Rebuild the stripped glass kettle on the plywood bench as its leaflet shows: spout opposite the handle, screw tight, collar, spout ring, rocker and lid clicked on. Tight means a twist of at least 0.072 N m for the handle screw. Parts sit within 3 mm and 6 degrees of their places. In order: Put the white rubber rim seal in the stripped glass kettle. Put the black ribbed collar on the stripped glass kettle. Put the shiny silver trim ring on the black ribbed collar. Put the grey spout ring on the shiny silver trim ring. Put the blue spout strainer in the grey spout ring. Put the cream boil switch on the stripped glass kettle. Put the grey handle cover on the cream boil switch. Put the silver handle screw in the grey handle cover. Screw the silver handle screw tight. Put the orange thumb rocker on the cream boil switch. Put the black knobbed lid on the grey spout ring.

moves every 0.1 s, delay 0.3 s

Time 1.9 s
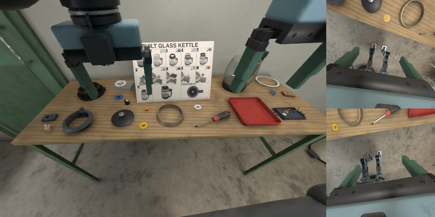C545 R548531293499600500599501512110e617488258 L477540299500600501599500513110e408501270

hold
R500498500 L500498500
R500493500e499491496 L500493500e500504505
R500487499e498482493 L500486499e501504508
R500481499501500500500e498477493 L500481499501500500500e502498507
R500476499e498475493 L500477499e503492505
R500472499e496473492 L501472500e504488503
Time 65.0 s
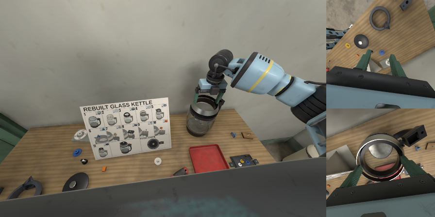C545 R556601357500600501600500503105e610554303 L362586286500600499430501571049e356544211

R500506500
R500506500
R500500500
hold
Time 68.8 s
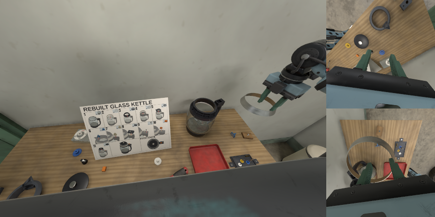C545 R614586338500600501535501406046e641547267 L362586286500600499430501571049e356544211

B516475435
B516475436
B515478442
B512483454
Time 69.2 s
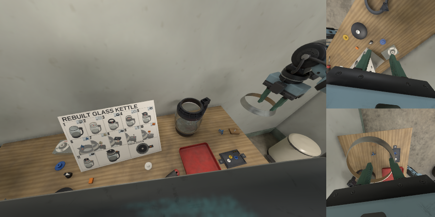C545 R614586337500600501535501406046e641547267 L362586286500600499430501571049e356544211

B508489470
B503496487
hold
hold
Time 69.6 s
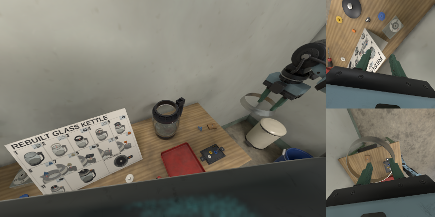C545 R613587337500600501535501406046e640547266 L362586285500600498430501571049e355544211

hold
hold
hold
hold
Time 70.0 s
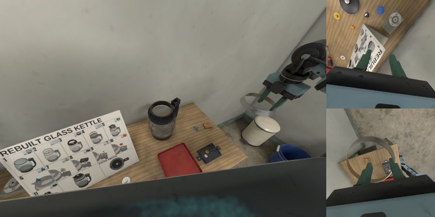C545 R614586338500600501535501406046e641547267 L362586286500600499430501571049e356544211

hold
hold
hold
L492501490500499500500
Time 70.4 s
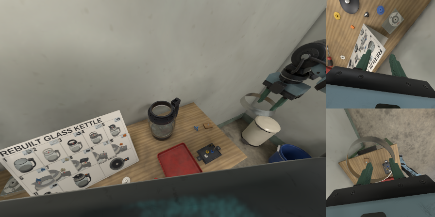C545 R614586338500600501535501406046e640547267 L362586286500600499430501571049e356544211

L483504477500497500500
L475510462500492500500
L471516452500488500500
L472520447500486500500
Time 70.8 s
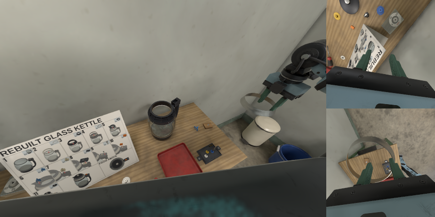C545 R614587337500600501535501406046e640547267 L360586282500600499429501571049e356544206

L475522445500484500500e518498449
L477522444500482500500e521500452
L479523444500480501500e523499456
L482525443500479501500e525498459
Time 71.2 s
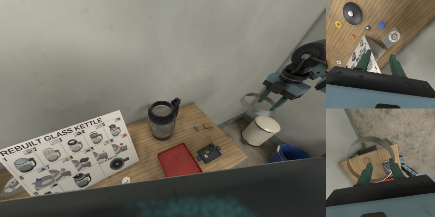C545 R614586338500600501535501406046e641547267 L350593265501600499419501559049e360543190

L484524443500479500500e526499461
L486526443500479500500e526500466
L487528444500480501500e526502470
L490531445500481501500e526504473
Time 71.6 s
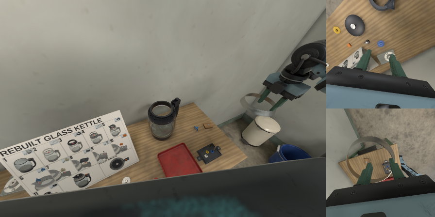C545 R614586337500600501535501406046e641547267 L341603241501600499406501534049e370542171

L491533446500482501500e524506477
L493538449500483500500e520510482
L495542453500485500500e517513486
L497545464500489500500e508508494
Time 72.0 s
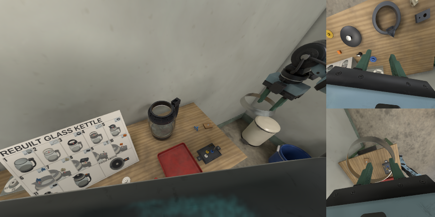C545 R614586338500600501535501406046e641547267 L336617214500600500400500501049e384544155

L499544475500492501500e499504501
L500535486
L500525495
L500513500500500500500
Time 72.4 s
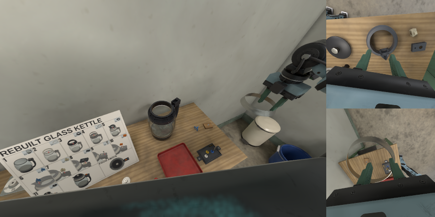C545 R614586337500600501535501406046e641547267 L334633197501600500402501482049e388547152

hold
L500500500
hold
L500501500
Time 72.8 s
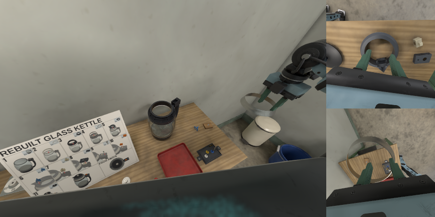C545 R614586337500600501535501406046e641547267 L334645194500600500402500479049e386550153

L499508505500501500500
L499515509500502500500
L499520507
L499522502500501500500
L500519501
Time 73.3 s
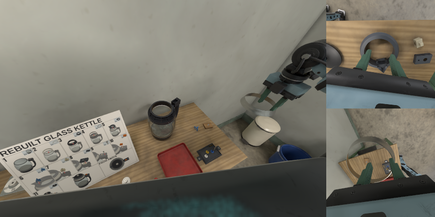C545 R614586337500600501535501406046e640547267 L334646194500600500402500479049e385551154

L500513500500500501540
L500507500500500501540
L500503500500500500540
L500501500500500500538
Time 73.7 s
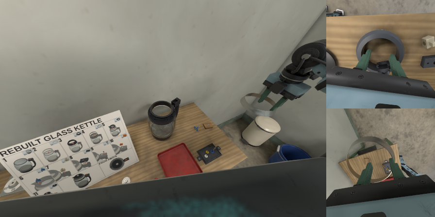C545 R614586337500600501535501406046e641547267 L334655196501600500402501481049e382555157

hold
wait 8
L501485501500501500500e503494496
L503468505500503500500e506484492
L508455513500509500500e506477492
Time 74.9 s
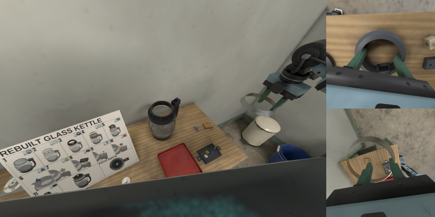C545 R614586337500600501535501406046e641547267 L334657196500600500402500481075e382556157

L514449522500516499500e505474494
L519449530500522499500e503475497
L522453535500525499500e500479500
L525458538500527499500e497483503
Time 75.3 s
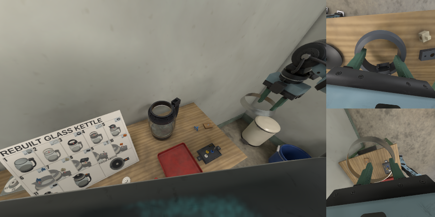C545 R614586338500600501535501406046e641547267 L335645199499600500401500487075e384550155

L527461541500528500500e494487507
L530464543500531500500e491490510
L532466544500533499500e487493514
L533468544500534499500e483496517
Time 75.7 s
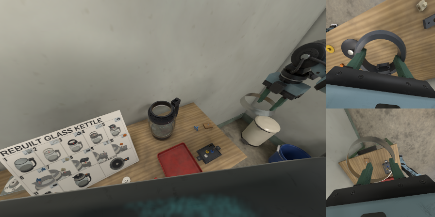C545 R614587338500600501535501406046e640547267 L345623215500600500404500527075e384539155

L534471545500535499500e479499522
L535473545500536499500e475502528
L536475545500538499500e473504534
L537477545500539499500e471506540
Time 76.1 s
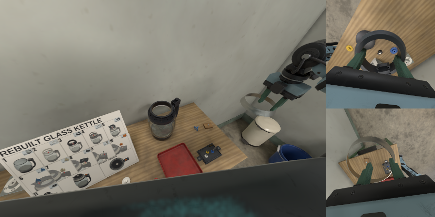C545 R614586337500600501535501406046e641547267 L359607234499600500428499570075e377537162

L538479545500539499500e471508548
L539480546501540499500e472509555
L540482545500541499500e475510564
L541482545500541499500
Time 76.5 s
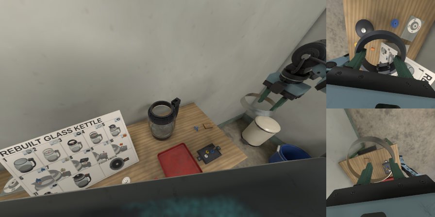C545 R614586337500600501535501406046e641547267 L372598251500600500470500595075e368539174

L542485544500541499500
L543486544501541499500
L544487544501541500500
L545489543500541500500
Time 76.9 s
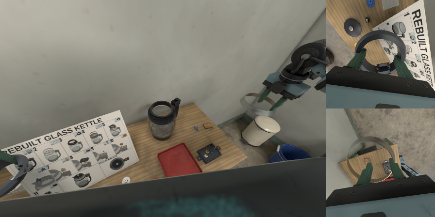C545 R614587337500600501535500406046e641547267 L392589273501600500538500593075e356544209

L546490543500541499500e516502574
L547492542500540499500
L547493541501540500500
L548496540501539500500
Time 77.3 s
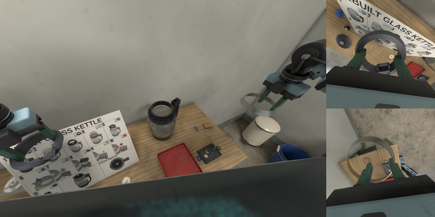C545 R614586337500600501535501406046e641547267 L408584289500600500580500560075e357547234

L549497540501538499500e536491554
L550498539500537499500e539488548
L550499539501535500500e542493545
L550502537501534500500e545498542
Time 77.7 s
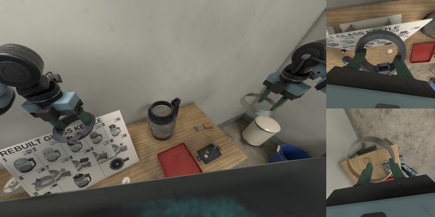C545 R614586337500600501535501406046e641547267 L428581307500600500600500505075e369547263

L551505536500533499500e548501537
L552505536501531499500e550500532
L553507534501528499500e552500528
L553512532501526499500e554502525
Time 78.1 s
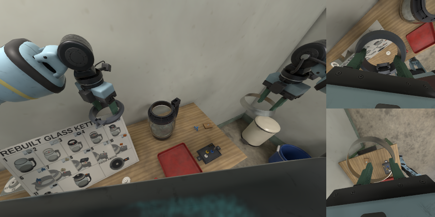C545 R614587337500600500535500406046e640547267 L452581325500600499585500447075e392544287

L553512531501524499500
L553515529501521500500
L552518526501518500500
L544519521501511499500
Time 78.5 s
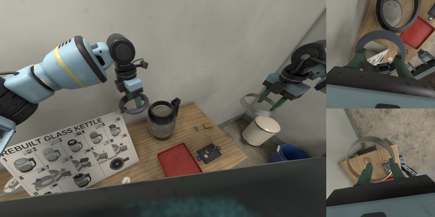C545 R614587337500600501535500406046e641547267 L472584338500600499560499420075e410544296

L534519515
L519519508
L507517504
L500511502
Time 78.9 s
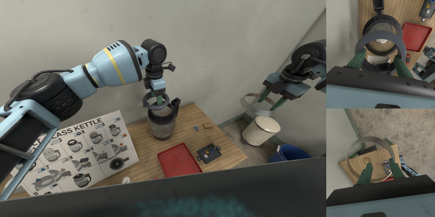C545 R614586337500600501535501406046e640547267 L493590350500600499537499407075e435546301

hold
hold
hold
hold
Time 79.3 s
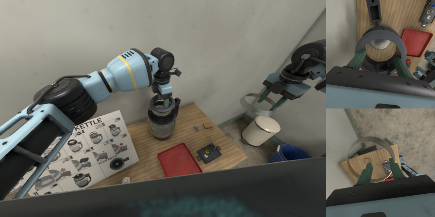C545 R614586338500600501535501406046e641547267 L499597352501600500537499407075e441549301

L499501499
L498503498
L497504498
L497505497500499500500
L498505498
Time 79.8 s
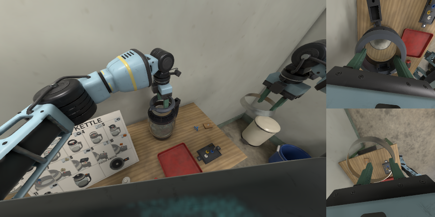C545 R614586338500600501535501406046e641547267 L498597352501600500537500407075e440550301

L499505499
L500505500
L500506500
L500506500
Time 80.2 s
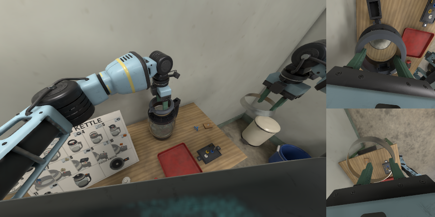C545 R614586338500600501535501406046e641547267 L497599351501600500538500408075e439551301

L500506500
L500506500e500499500
L500506500
L500505500
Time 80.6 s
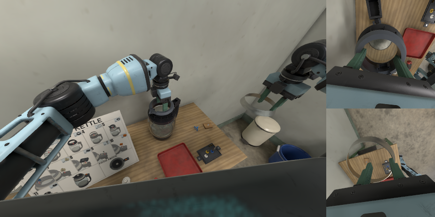C545 R614586338500600501535501406046e640547267 L497602351501600500538500408075e439552301

L500506500
L500506500
L500505500
L500507500
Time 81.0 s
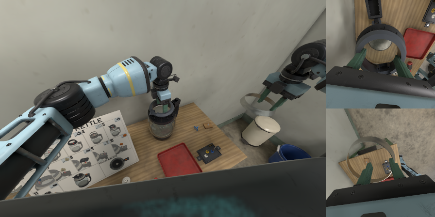C545 R614586338500600501535501406046e640547267 L497604351501600500538500408075e439552301

L500509500
L500512500
L500514500
L500500501500500500500
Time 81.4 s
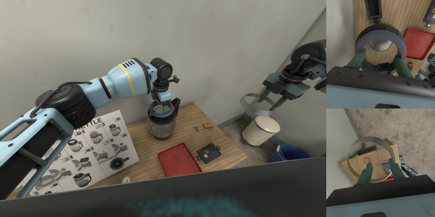C545 R614587338500600501535501406046e640547267 L498605352500600501538500408075e439553302

R500500502
R500499501
hold
hold
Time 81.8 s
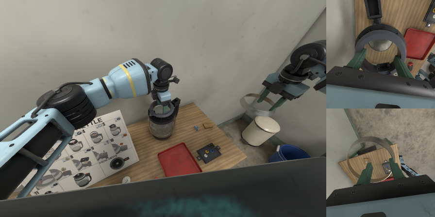C545 R614587338500600500535500406046e640548267 L498605351500600500538500408075e439553301

hold
L499499500
L499498500
L500498500
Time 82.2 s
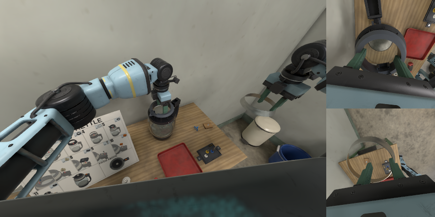C545 R614587338500600501535501406046e641547267 L498605351500600501538500408075e439553301

hold
hold
hold
hold
hold
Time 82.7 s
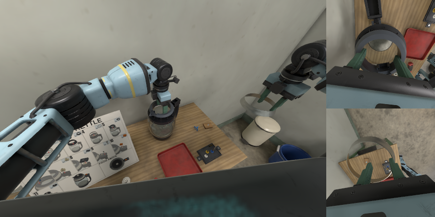C545 R614587337500600501535501406046e641547267 L497605351500600500538500408075e439553301

hold
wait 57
R491502495
R481506490 L500499500
R474509487
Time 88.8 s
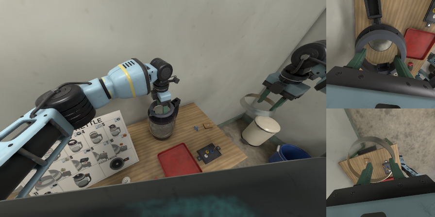C545 R614587338500600501535501406046e640547267 L498605351500600500538500408075e439553301

R471510485
R468511484
R468512484
R468512484
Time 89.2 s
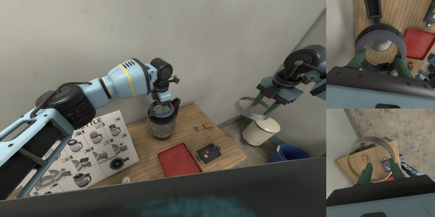C545 R605590333501600501535501406046e641548266 L498605351500600501538500408075e439553301

R469512484
R469513485
R469513485
R468514485
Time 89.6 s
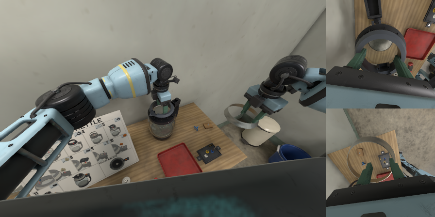C545 R590596326501600501534500406046e640550268 L498605351500600501538500408075e439553301

R469515485500500501500
R469515485e492505513
R469516485
R470515486
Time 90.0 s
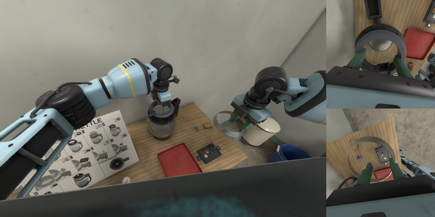C545 R577602319501600501534500406046e637553273 L498605351500600501538500408075e439553301

R470517485
R470517486
R470517486
R471518486 L499499500499500500500
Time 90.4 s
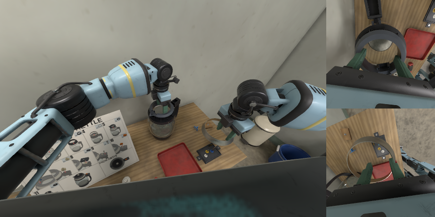C545 R563609313501600500534500406046e632557280 L498606351500600501538500408075e439553301

R471519486
R471519486500500501500
R472520486e480515517
R472520486e478515516
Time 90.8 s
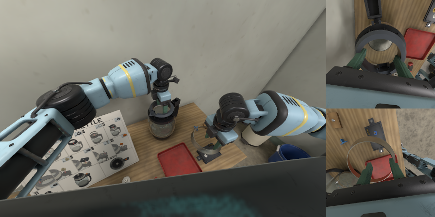C545 R552616308501600500534500406046e627562286 L497606351500600500538500407075e439553301

R472521487
R473522487
R475524487
R476523487
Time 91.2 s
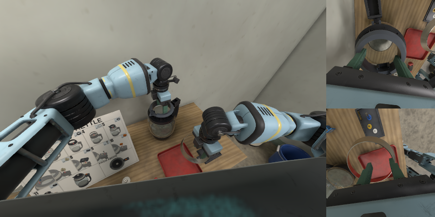C545 R539626302500600500534500406046e615571295 L497606351501600500538500407075e439553301

R477523488
R481522490
R485519492
R490514494
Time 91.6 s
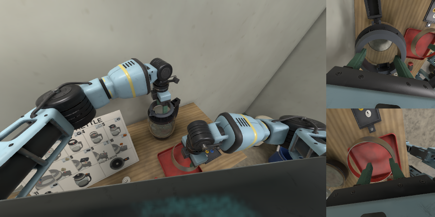C545 R529635297501600500534500406046e607578298 L497606351500600500538500407075e439553301

R493510496
R496505498
hold
hold
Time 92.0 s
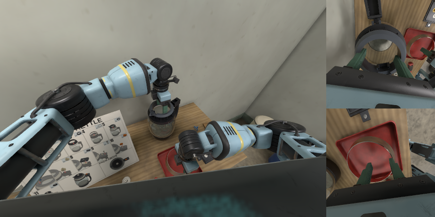C545 R524643293501600500534500406046e600585298 L497606351501600500538500407075e439553301

hold
hold
hold
hold
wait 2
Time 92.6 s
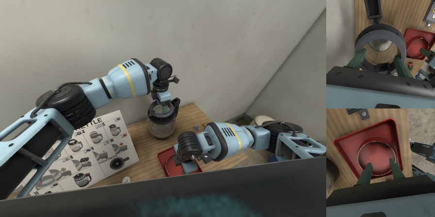C545 R523644293501600500534500406046e599586298 L497606351500600500538500407075e439553301

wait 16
R503489504501496501504
R506476509504491502500
R509467518506486503500
R511465525508482504500
R512466532508480505500
R512469535508478506500
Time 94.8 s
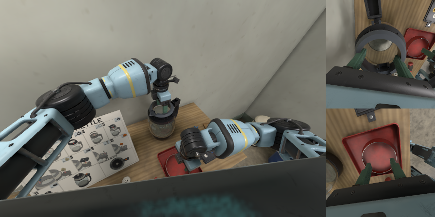C545 R525635297497600505545506411050e603580299 L497606351500600500538500407075e439553301

R511472539508477507500
R509475541508477508500
R507477542507476509500
R505480542507476510500
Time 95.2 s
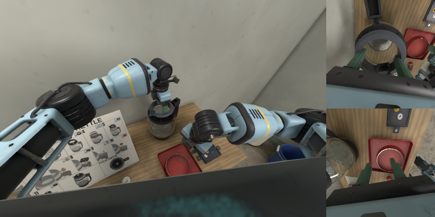C545 R530623310487598514567519428050e612570298 L497606351500600500538500407075e439553301

R501482544506476511500
R497485544505477510500
R490491539503482508500 L500499500
R483497531502488505500
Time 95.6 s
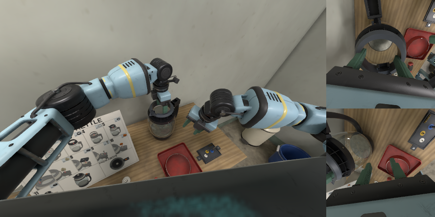C545 R532612330465592515584538462050e622562292 L497606351500600500538500407075e439553301

R482501520501494503500e484501515
R486502510501498501500
R493501504
R497500501
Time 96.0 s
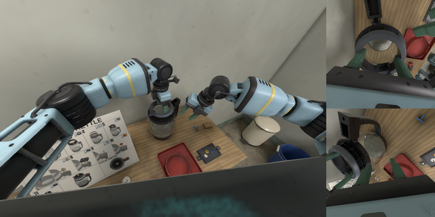C545 R527610343455589510586546479050e618563295 L497606351500600500538500407075e439553301

hold
hold
hold
R498501498500503500500
R496501497500505500500
